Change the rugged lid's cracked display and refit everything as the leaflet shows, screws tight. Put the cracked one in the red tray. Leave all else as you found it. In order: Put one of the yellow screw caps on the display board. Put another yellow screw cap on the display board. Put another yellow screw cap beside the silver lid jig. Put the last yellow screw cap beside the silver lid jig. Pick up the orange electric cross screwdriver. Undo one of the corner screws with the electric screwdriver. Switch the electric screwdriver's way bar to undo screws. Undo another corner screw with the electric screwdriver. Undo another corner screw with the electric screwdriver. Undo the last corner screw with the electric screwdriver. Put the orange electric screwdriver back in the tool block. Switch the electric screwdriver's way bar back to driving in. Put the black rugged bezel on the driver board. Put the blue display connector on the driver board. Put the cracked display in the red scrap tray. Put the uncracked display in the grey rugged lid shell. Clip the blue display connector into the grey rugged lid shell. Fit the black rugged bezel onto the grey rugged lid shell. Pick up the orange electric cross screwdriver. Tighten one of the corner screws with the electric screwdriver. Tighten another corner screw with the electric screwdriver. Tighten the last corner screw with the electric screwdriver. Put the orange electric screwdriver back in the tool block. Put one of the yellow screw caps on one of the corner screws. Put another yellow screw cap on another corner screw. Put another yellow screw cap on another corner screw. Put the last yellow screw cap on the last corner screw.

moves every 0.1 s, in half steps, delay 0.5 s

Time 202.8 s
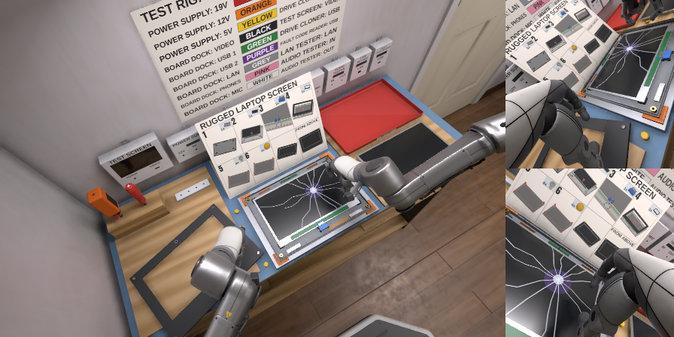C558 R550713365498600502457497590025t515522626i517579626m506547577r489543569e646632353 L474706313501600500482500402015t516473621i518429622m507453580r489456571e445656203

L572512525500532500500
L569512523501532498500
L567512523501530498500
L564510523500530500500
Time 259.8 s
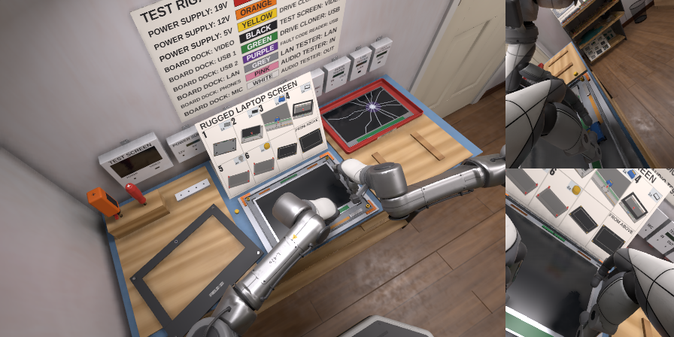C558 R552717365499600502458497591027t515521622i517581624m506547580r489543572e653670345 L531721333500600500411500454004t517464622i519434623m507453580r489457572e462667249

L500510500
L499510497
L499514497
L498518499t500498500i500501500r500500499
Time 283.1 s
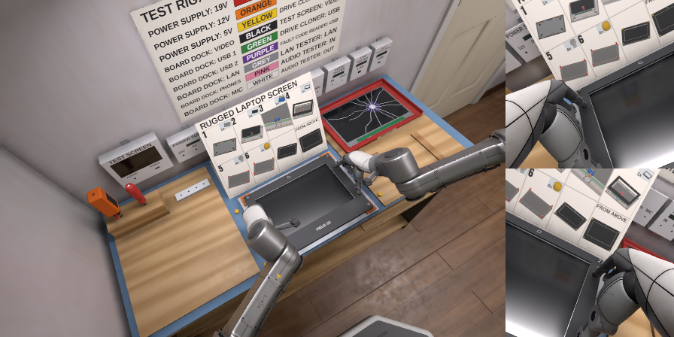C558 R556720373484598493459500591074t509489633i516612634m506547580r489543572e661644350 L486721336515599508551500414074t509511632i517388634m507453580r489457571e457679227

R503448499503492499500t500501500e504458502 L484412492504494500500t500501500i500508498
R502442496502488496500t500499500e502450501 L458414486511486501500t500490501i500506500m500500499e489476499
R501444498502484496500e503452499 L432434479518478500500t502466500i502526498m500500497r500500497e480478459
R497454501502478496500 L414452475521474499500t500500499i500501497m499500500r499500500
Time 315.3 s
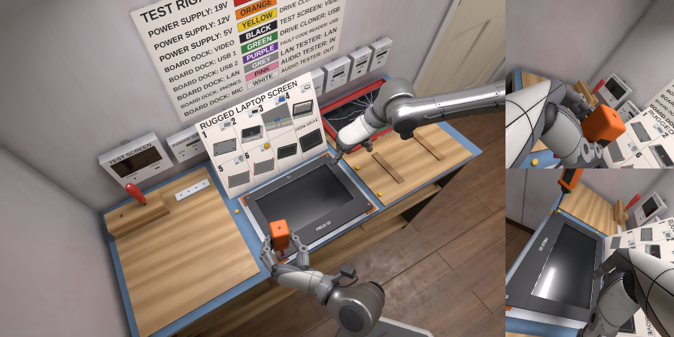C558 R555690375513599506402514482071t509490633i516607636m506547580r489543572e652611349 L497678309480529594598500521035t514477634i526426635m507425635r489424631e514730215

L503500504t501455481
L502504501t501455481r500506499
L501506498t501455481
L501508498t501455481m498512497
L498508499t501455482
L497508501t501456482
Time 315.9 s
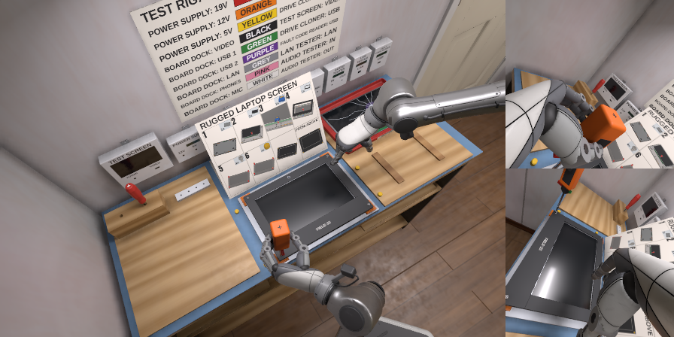C558 R555690375513599506402514482071t509490633i516607636m506547580r489543572e652611349 L497678310480529594598501521035t514477634i526426635m508425635r489424631e514730215

Lt502456481
L499508502t502456481
L499512502t502456481
L498516499t502456482
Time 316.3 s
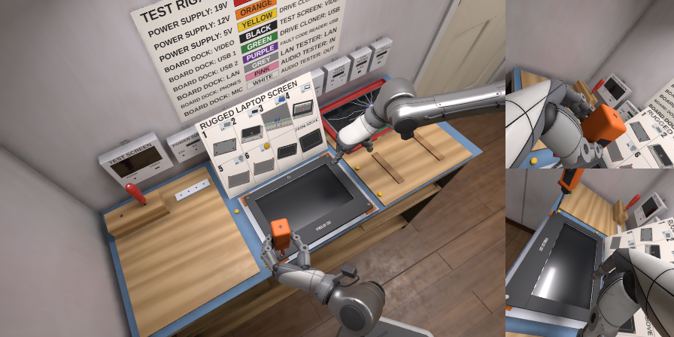C558 R556690375513599506402513482071t509490633i516607636m506547580r489543572e652612349 L498678310480528594598501521035t514477634i526426635m507424635r490424631e514730214

L496518498t502456482
L496522500t505457483i496526491m499514495r499506499
L497524501t505457483r499506499
Lt505457483
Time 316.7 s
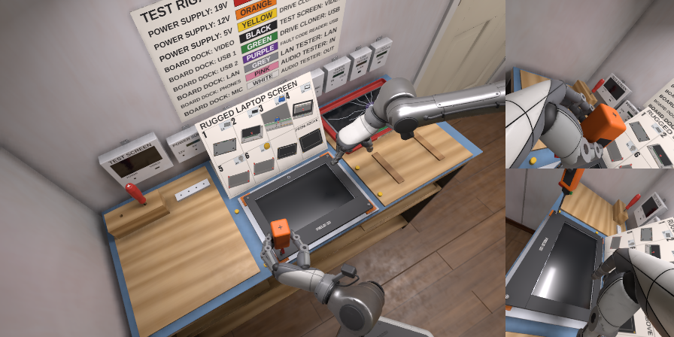C558 R556690375513599506402513483071t509490633i516607636m506547580r489543572e652612349 L498678310480528594598500521035t514476633i526425636m507424635r489424631e515730214

Lt505457483
Lt505457483
Lt505457483
Lt505457483
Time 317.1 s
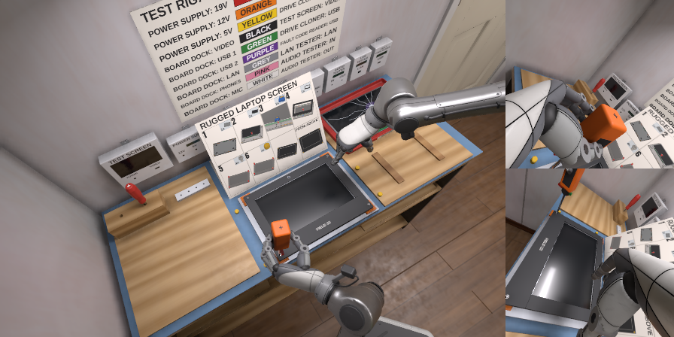C558 R556690375513599506402514482071t509490633i516607636m506547580r489543572e651612349 L497680310480528594598501521035t514476633i526425636m507424636r489423631e515730212

Lt505457483
L499514502t505457483
Lt505457483
Lt505457483
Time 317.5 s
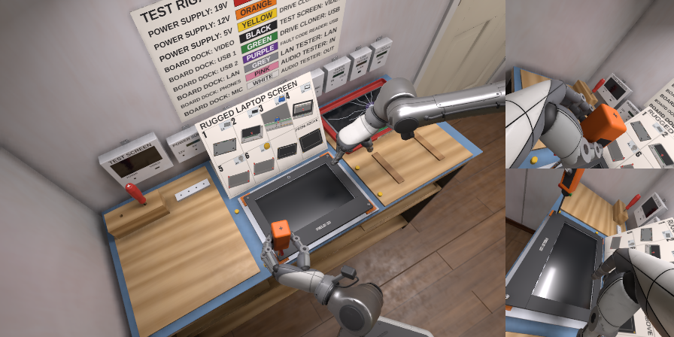C558 R556690375513599506402513483071t509490633i516607636m506547580r489543572e651612349 L497680310480528594598502521035t514476633i526425636m507424635r489423631e515730212

Lt505457483
Lt505457483
Lt505457483e496498496
Lt505457483r500507498
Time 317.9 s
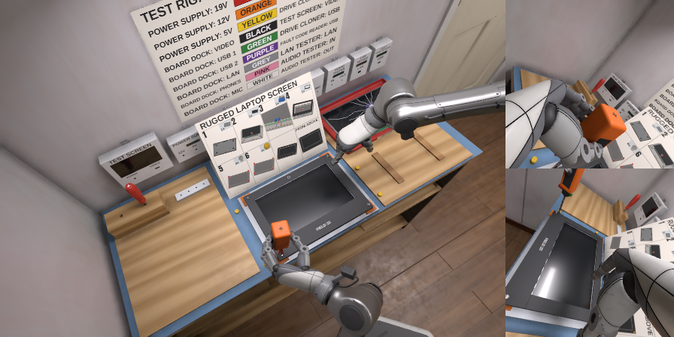C558 R556690375513599506402513482071t509490633i516607636m506547580r489543572e651612349 L498680310480527594598502521035t514476633i526425636m507424635r489423631e515730212

Lt505457483
Lt505457483
L498516499t505457483i497527491
Lt505457483
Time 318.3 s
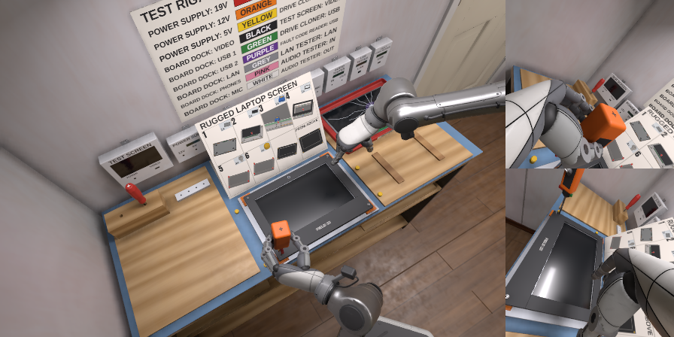C558 R556690375513599506402513483071t509490633i516607636m506547580r489543572e651612349 L498680310480527594598501521035t514476633i525425636m507424636r489423631e515730212

Lt505457483
Lt505457483
L495516502t505457483
Lt505457483m500514495
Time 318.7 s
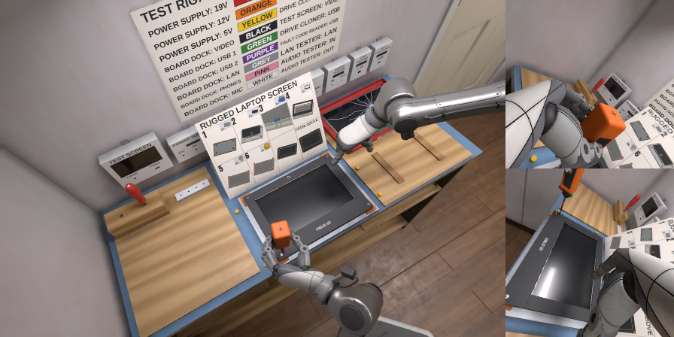C558 R556690375513599506402513482071t509490633i516607636m506547580r489543572e651612349 L498680310480527594598500521035t514476633i525425636m506424636r489423631e514730212

Lt505457483
Lt505457483
Lt505457483
Lt505457483
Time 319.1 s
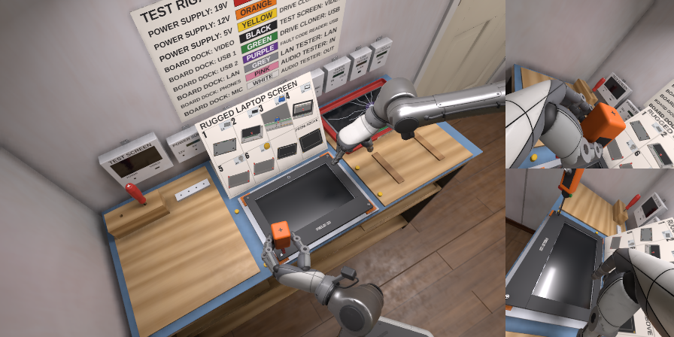C558 R556690375513599506402513483071t509490633i516607636m506547580r489543572e651612349 L498680310480527594598500521035t514476633i525425636m506424636r489424631e515730212

Lt505457483
L496518500t505457483
Lt505457483
Lt505457483
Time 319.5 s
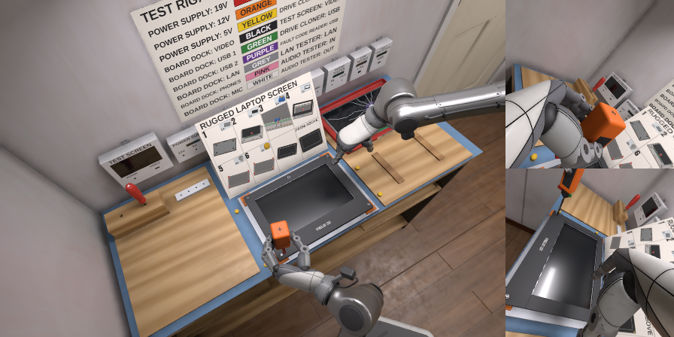C558 R556690375513599506402513483071t509490633i516607636m506547580r489543572e651612349 L498680310480527594598499520035t514476633i525425636m507424636r489424631e515730212

Lt505457483
Lt505457483
Lt505457483
Lt505457483
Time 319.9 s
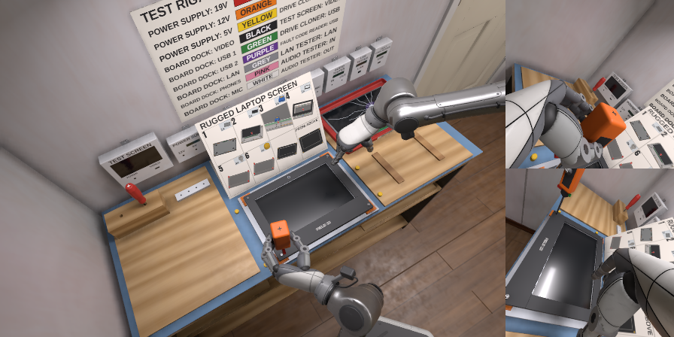C558 R556690375513599506402513482071t509490633i516607636m506547580r489543572e651612349 L498680310480527594598499521035t514476633i525425636m507424635r489424631e515730212

Lt505457483
Lt505457483r499505499
Lt505457483
Lt505457483
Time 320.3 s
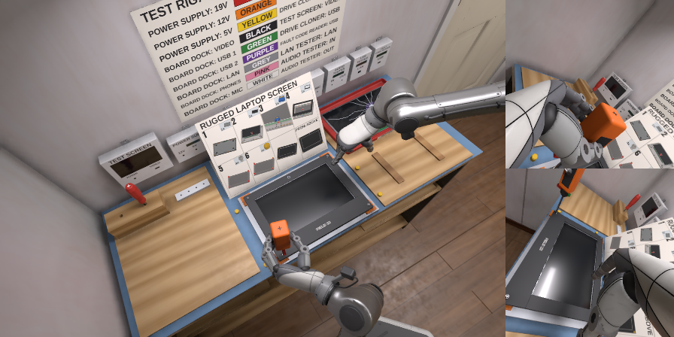C558 R556690375513599506402513482071t509490633i516607636m506547580r489543572e651612349 L498680310480527594598499521035t514476633i526425636m507424635r489424631e515730212

Lt505457483
L497518501t505457483
Lt505457483
Lt505457483
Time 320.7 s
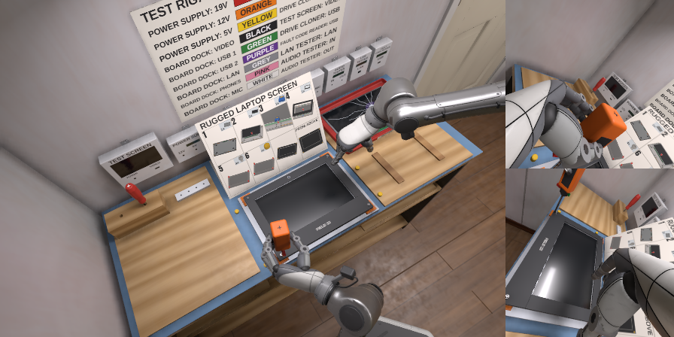C558 R556690375513599506402513482071t509490633i516607636m506547580r489543572e651612349 L498680310480527594598500521035t514476633i526425636m507424635r489423631e515730212

Lt505457483
Lt505457483r500506499
Lt505457483
Lt505457483
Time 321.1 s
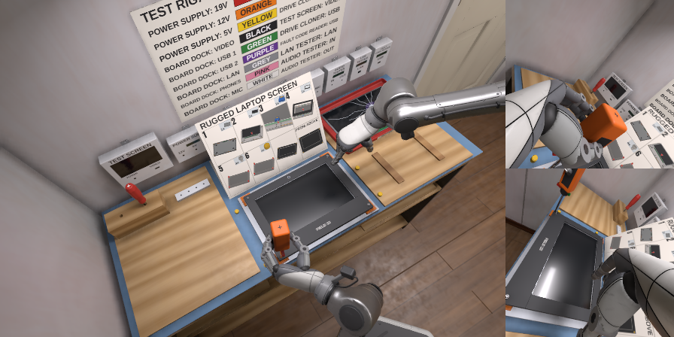C558 R556690375513599506402513482071t509490633i516607636m506547580r489543572e651612349 L498680310480527594598501521035t514476633i526425636m507424635r489423631e514730212

Lt505457483
Lt505457483
Lt505457483
Lt505457483
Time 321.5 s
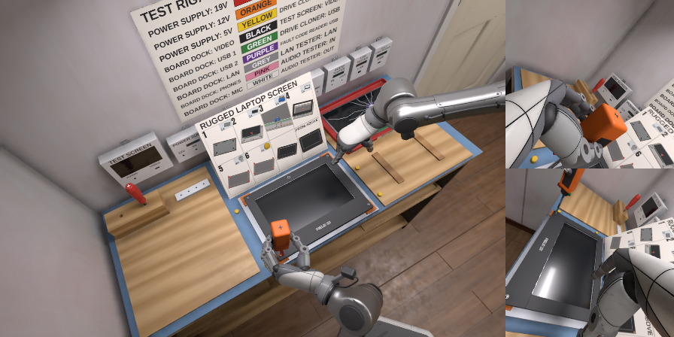C558 R556690375513599506402513482071t509490633i516607636m506547580r489543572e651612349 L498680310480527594598501521035t514476633i526425636m508424635r489422631e514730211

Lt505457483
Lt505457483
Lt505457483
Lt505457483
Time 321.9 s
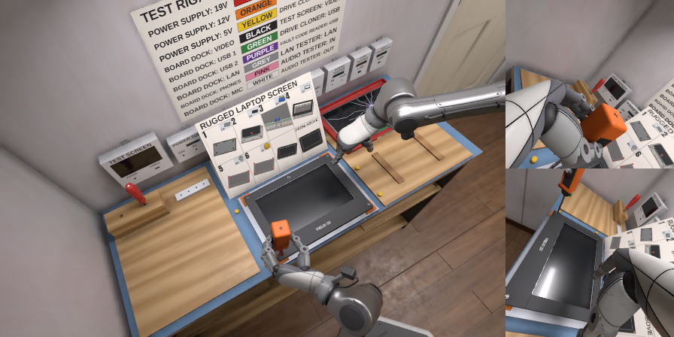C558 R556690375513599506402513482071t509490633i516607636m506547580r489543572e651612349 L498680310480527594598502521035t514476633i526425636m508424635r489422631e514730211

Lt505457483
Lt505457483
Lt505457483
Lt505457483
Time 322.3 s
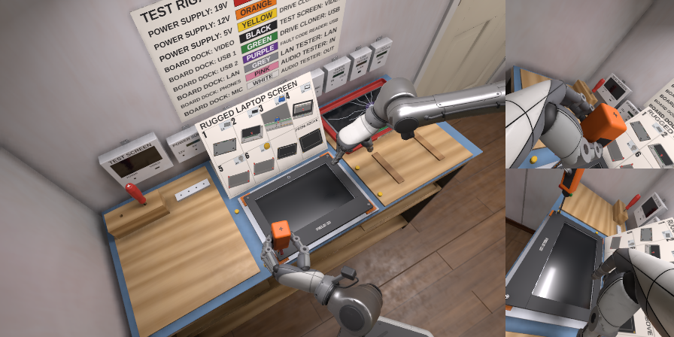C558 R556690375513599506402513483071t509490633i516607636m506547580r489543572e651612349 L498680310480527594598501521035t514476633i526425636m508424636r489422631e514730211

Lt505457483
Lt505457483r500507498
L497512501496498498500t505457483
L497504501496494498500t505457483
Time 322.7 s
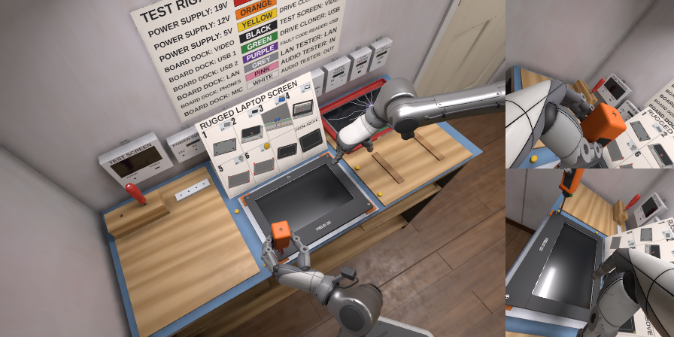C558 R556690375513599506402513483071t509490633i516607636m506547580r489543572e651612349 L498680310480527594598501521035t514476633i526425636m508424636r489422631e514730211

L499502502496486500500t505457483
L502500501496480500500t505457483
L503500499497484501500t505457483r500506499
Lt505457483e502498514
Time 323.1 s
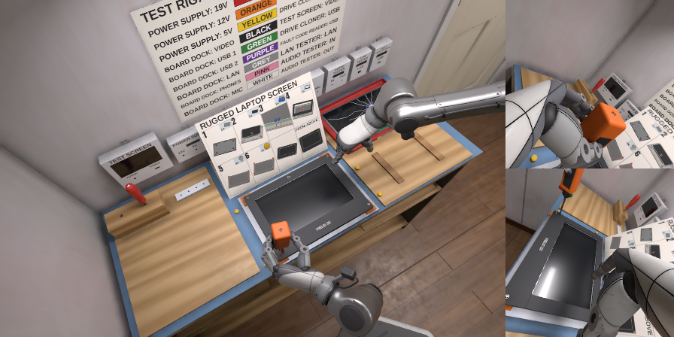C558 R556690375513599506402513483071t509490633i516607636m506547580r489543572e651612349 L498680310480527594598500521035t514476633i526425636m507424636r489423631e515730212

Lt505457483
Lt505457483
Lt505457483
Lt505457483
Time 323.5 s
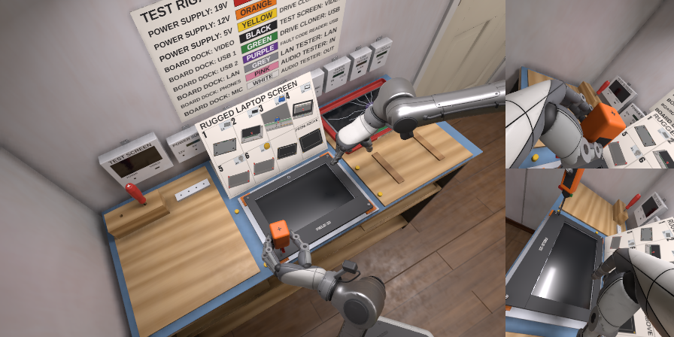C558 R555690375513599506402514482071t509490633i516607636m506547580r489543572e651612349 L497680310472528592596499529035t514476633i525425636m507424636r489423631e519730217

Lt505457483
L496498498497512501500t505457483
L495494497499524502500t505457483
L496488496500520500500t505457483
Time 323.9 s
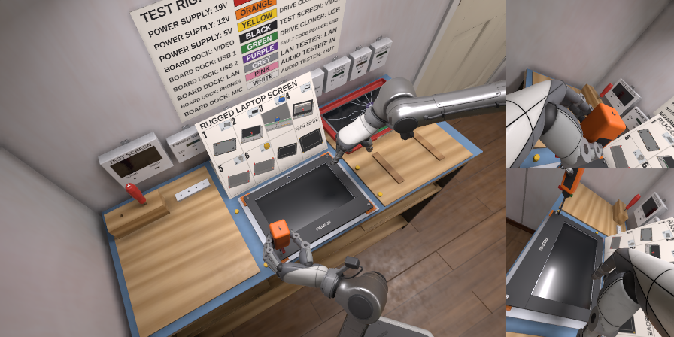C558 R555690375513599506402514482071t509490633i516607636m506547580r489543572e652611349 L497680310469528591595500532035t514476633i525425636m507424636r488423631e519730218

L498480495t505457483e483494503
L502474496t505457483e490492520
L504472497t504457483e495492524
L502482496t504457483e497496519
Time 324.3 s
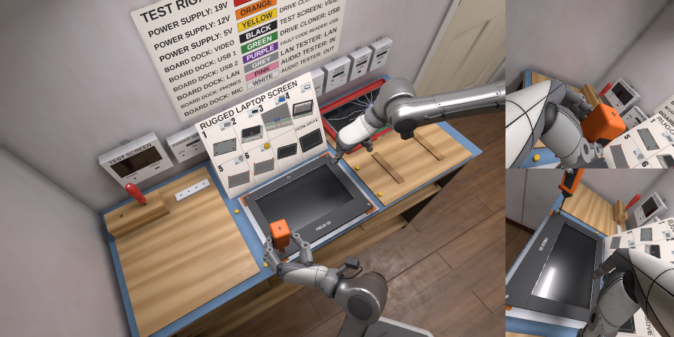C558 R556690375513599506402513482071t509490633i516607636m506547580r489543572e652612349 L497680311474529592596500527035t514476633i525425636m507424636r488423631e516730215

Lt504457483
Lt504457483
Lt504457483
L501498498t504457483
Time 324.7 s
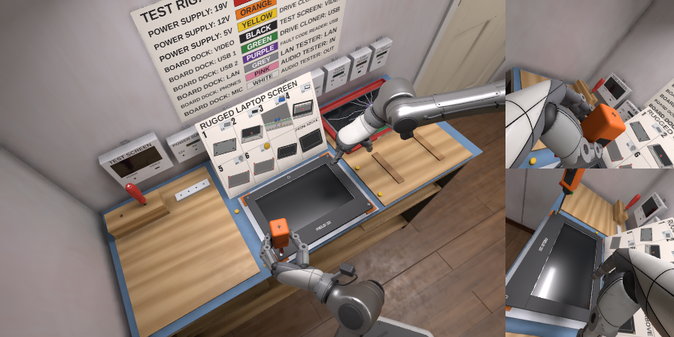C558 R555690375513599506402514482071t509490633i516607636m506547580r489543572e652611349 L497676310480529594598500521035t514476633i525425636m507424636r488423631e514729218

L499502497t504457483
L498506495502500501500t504457483
L498510495t504457483
L498510495503500499500t504457483
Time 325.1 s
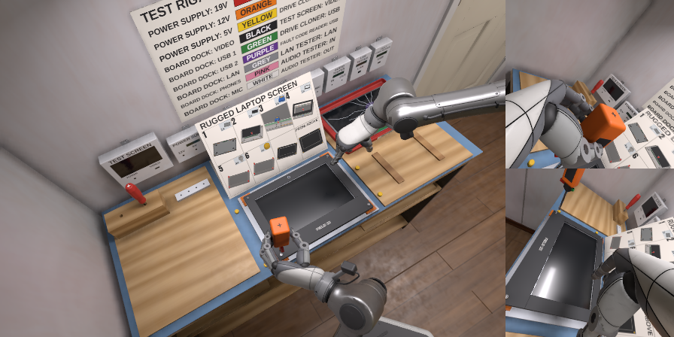C558 R555690375513599506402514482071t509490633i516607636m506547580r489543572e652611349 L497675310480529594598500521035t514476633i525425636m507424636r488423631e514729219

Lt504457483
Lt504457483
Lt504457483
Lt504457483
Lt504457483
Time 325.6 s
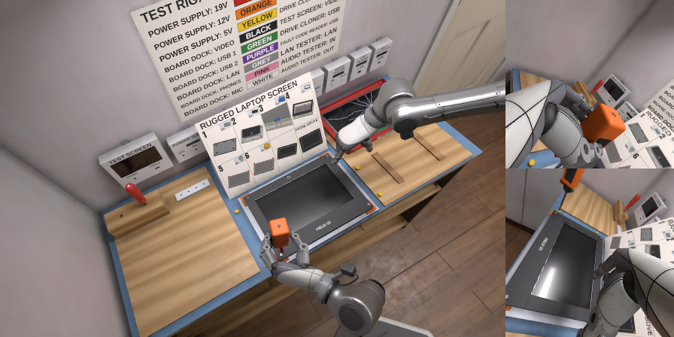C558 R555690375513599506402514482071t509490633i516607636m506547580r489543572e652611349 L497677310480528594598500521035t514476633i525425636m507424636r488423631e514730215

L502498496498500499500t504457483
L502498496496500498500t504457483
L502498496496500498500t504457483
L502498496496500498500t504457483i497526491
L502498496496500498500t504457483
L502496496497500496500t504457483
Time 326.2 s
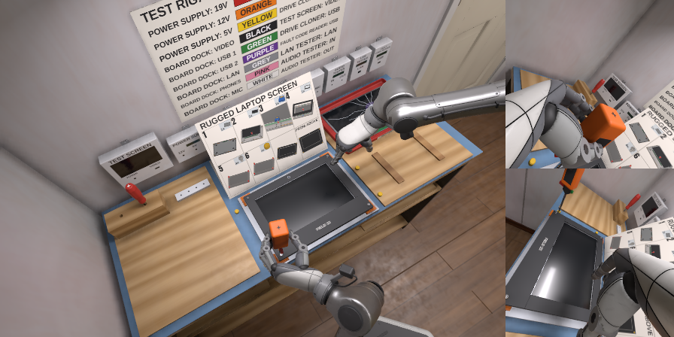C558 R555690375513599506402514482071t509490633i516607636m506547580r489543572e652611349 L497677310480528594598499521035t514476633i525425636m507424636r488423631e514730215

Lt504457483
Lt504457483
Lt504457483
Lt503457483
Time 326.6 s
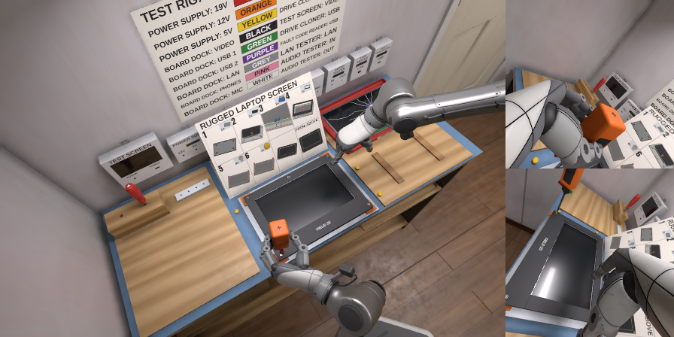C558 R555690375513599506402514482071t509490633i516607636m506547580r489543572e652611349 L497678310481531593598499521035t514476633i525425636m507424636r488423631e515730216

Lt503457483
L500498500499500502500t503457483
L499498502500500504500t503457483
Lt503457483
L501496498t503457483
Lt503457483
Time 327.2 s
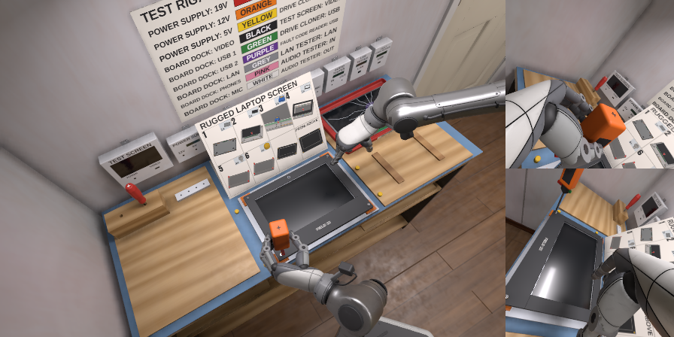C558 R555690375513599506402514482071t509490633i516607636m506547580r489543572e652611349 L497677309481532593598497521035t514476633i525425636m507424636r488423631e515729218

Lt503457483
Lt503457483
Lt503457483
L502500496t503457483
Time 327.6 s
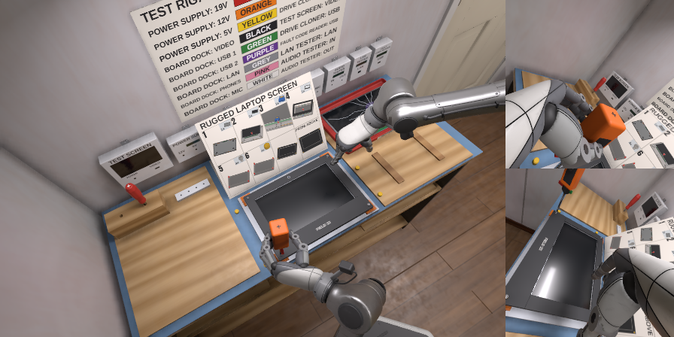C558 R555690375513599506402514482071t509490633i516607636m506547580r489543572e652611349 L497677310481532593598499521035t514476633i525425636m507424636r488423631e515729218

L502502496t503457483
L502504496t503457483
L501504498t503457483
L501504498t503457483
Lt503457483
L498502499t503457483
L497502501t503457483
